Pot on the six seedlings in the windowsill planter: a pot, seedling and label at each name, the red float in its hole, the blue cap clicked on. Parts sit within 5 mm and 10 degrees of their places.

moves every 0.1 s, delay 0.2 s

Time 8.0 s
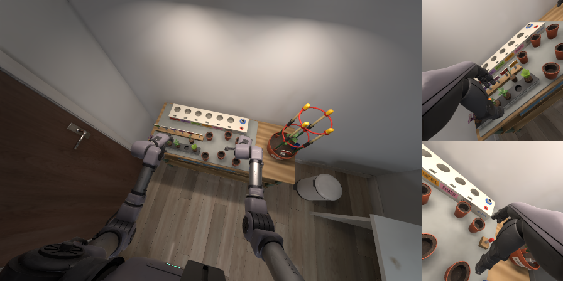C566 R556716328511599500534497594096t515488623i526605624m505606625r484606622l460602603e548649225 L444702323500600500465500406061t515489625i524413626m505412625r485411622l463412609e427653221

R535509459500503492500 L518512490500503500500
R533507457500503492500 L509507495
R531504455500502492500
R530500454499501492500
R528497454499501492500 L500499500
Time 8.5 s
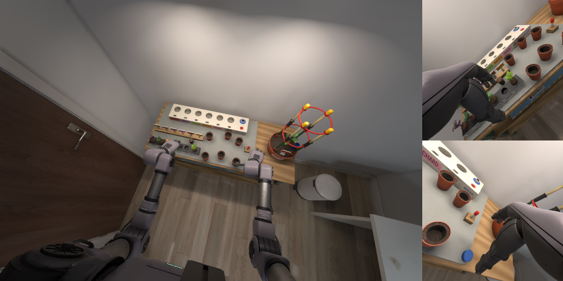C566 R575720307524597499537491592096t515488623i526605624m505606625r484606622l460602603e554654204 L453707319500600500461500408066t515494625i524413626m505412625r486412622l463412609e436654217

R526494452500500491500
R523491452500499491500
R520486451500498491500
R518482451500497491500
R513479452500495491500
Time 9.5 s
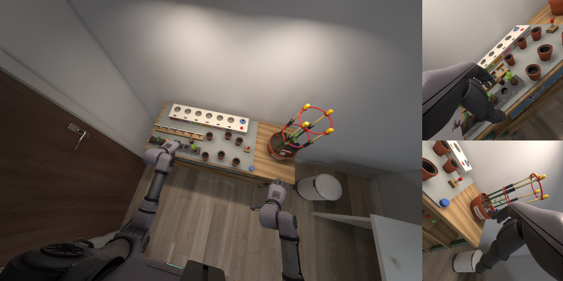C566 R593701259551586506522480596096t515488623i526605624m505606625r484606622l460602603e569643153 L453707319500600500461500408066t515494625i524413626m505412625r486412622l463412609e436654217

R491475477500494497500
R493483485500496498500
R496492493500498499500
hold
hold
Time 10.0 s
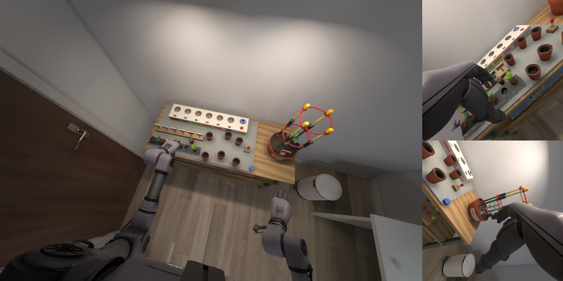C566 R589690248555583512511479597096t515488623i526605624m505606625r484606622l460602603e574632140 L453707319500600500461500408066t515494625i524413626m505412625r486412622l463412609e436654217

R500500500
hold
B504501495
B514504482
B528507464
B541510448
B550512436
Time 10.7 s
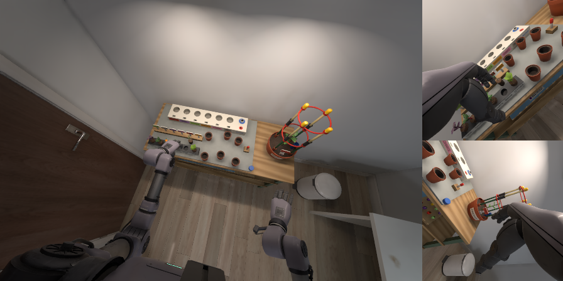C567 R590690248555583511513479597096t515488623i526605624m505606625r484606622l460602603e571632141 L455707322500600500459500409066t515494625i524413626m505412625r486412622l463412609e437654223

B555513431
B554512431
B551511436
B542510446
B529507463
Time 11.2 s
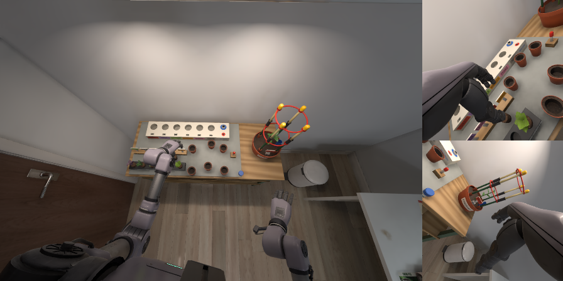C566 R584689246555583509516479596096t515488623i526605624m505606625r484606622l460602603e562632139 L452707324500600500456500410066t515494625i524413626m505412625r486412622l463412609e431654227

B514504481
hold
hold
hold
hold
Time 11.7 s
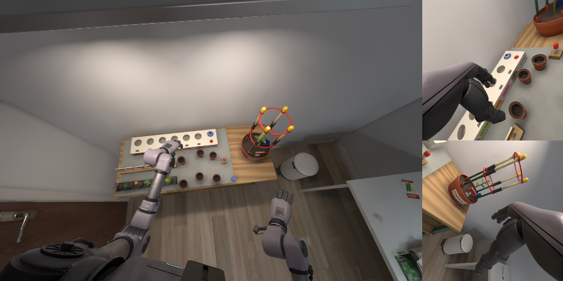C566 R583687248555583512511479597096t515488623i526605624m505606625r484606622l460602603e569629139 L447705318500600500462500408066t515494625i524413626m505412625r486412622l463412609e431652216

hold
hold
R500502500 L500502500
R500508500e500508500 L500508500e500508500
R500516500e501517500 L500516500e500517500
R500524500e500523500 L500523500e500523500
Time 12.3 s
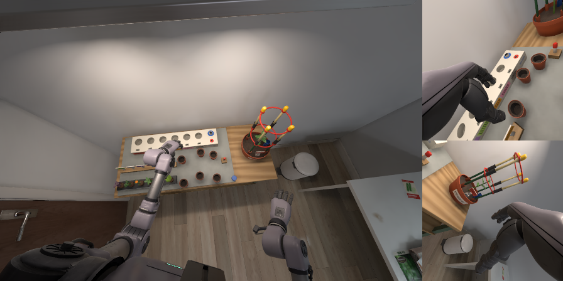C566 R583688248555583512511479597096t515488623i526605624m505606625r484606622l460602603e568630140 L447706319500600500461500408066t515494625i524413626m505412625r486412622l463412609e431652216

R500527500e497524501 L500527500e501522500
R500526500e497523500 L500526500e501522500
R500524500e499523500 L500524500e500522500
R500521500e501521500 L500521500e500522500
R500521500e501522500 L500522500e500522500
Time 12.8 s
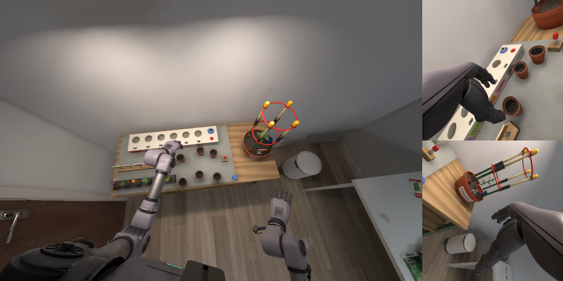C566 R583692248555583511513479597096t515488623i526605624m505606625r484606622l460602603e564633140 L448709321500600500459500409066t515494625i524413626m505412625r486412622l463412609e429655219

R500521500e501522500 L500521500e500522500
R500521500e501522500 L500521500e500522500
R500522500e500522500 L500522500e500522500
R500521500e500521500 L500521500e500521500
R500517500e502520500 L500517500e500521500
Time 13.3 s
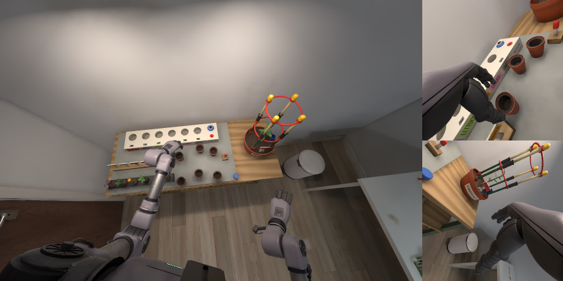C567 R584694246555583512511479597096t515488623i526605624m505606625r484606622l460602603e567635138 L448711317500600500461500408066t515494625i524413626m505412625r486412622l463412609e431657215

R500510500e504515499 L500510500e499517500
hold
hold
hold
hold
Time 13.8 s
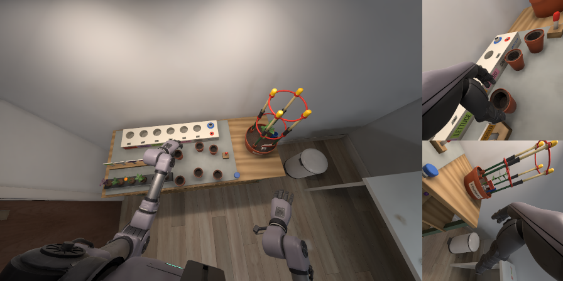C567 R581683243555583512512479597096t515488623i526605624m505606625r484606622l460602603e566625135 L446700315500600500461500408066t515494625i524413626m505412625r486412622l463412609e428648213

hold
L500504499
L500508498m500502500r500502500l501502500
L500515498t500497499i500503499m500505500r500505500l501506500
L500518499
L500513500t500496500i500504500m500505500r500505500l501505500
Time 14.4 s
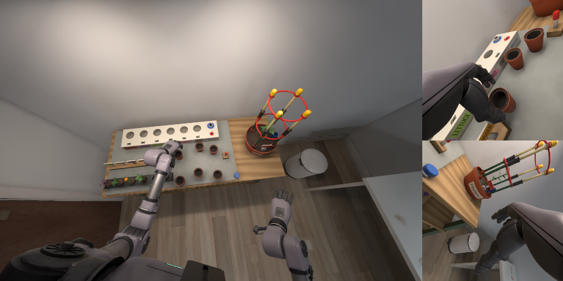C567 R581683243555583512512479597096t515488623i526605624m505606625r484606622l460602603e566626135 L446703314500600500461500408065t515494625i524413626m505413625r486413622l464414609e429648213

L500505500t500494500i499505500m500505500r500505500l501505500
Li499505500m500505500r500505500l501505500
Lt500495500i500505500m500505500r500505500l501505500
Lt500499500i500501500m500501500r500504500
Lt500494500i500502500l500501500
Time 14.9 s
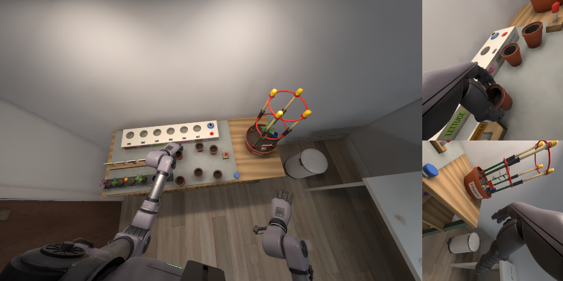C567 R581683243555583512512479597096t515488623i526605624m505606625r484606622l460602603e566626135 L446707314500600500461500408053t515488624i524420625m505420625r486421622l466423609e429648213

Lt501488499i500504499m500502499
Lt501486498i500506499m500503499r500501500
Lt501488499
Lt501487499i499509500m500506500r500502500l500502500
L500499501t501488499m500507499
L500495501m500506499
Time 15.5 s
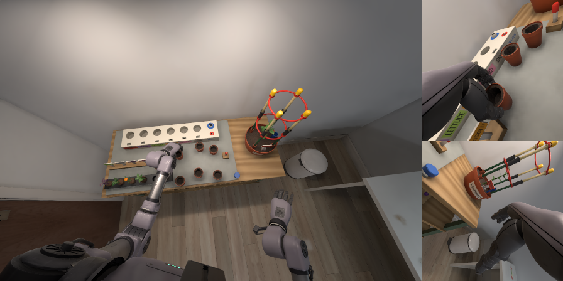C567 R582683243555583512512479597096t515488623i526605624m505606625r484606622l460602603e566626135 L446707314500600500461500408051t515486624i524420625m505419625r487425622l466425609e429648213

L499490501
L495481502500499500500
L488475505500498500500
L474476511500495500500
L460480516500493500500
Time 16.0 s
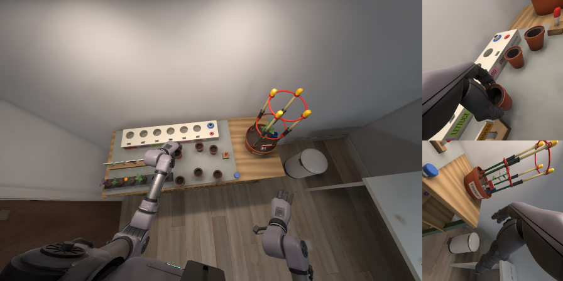C567 R582683243555583512512479597096t515488623i526605624m505606625r484606622l460602603e566626135 L443700315500600500462500408051t515486624i523421626m505420625r487426622l466426609e426648213

L451483520500491500500
L449483521500491500500
L450486521500491500500
L449488521500491500500
L447491521500490500500
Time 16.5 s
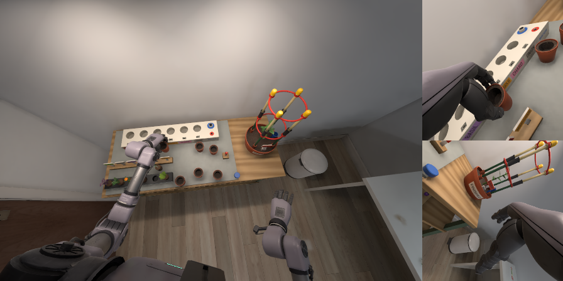C567 R582683243555583512512479597096t515488623i526605624m505606625r484606622l460602603e566626135 L420691325500600500476500403051t515486624i523421626m505420625r487426622l466426609e404642221

L448492520500490500500
L447493521500490500500
L448493522500491501500
L447493522500491501500
L448493521501490501500
